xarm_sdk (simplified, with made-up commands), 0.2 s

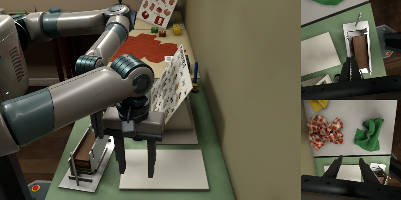R 626 -399 247, 0 0 -100, -99 13 0, 60. L 463 -134 129, 0 0 -100, -99 12 0, 4. Base. Camera 694 -874 758, -6 84 -54, 100 6 -1
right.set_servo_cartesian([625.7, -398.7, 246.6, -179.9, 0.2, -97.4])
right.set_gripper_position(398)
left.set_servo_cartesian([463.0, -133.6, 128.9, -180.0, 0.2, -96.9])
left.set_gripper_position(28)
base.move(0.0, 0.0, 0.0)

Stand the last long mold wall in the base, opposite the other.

right.set_servo_cartesian([625.9, -398.3, 246.7, -179.9, 0.2, -97.4])
left.set_servo_cartesian([456.8, -139.5, 121.8, -180.0, -0.2, -97.3])
left.set_gripper_position(2)
base.move(-0.1, 0.0, 0.0)
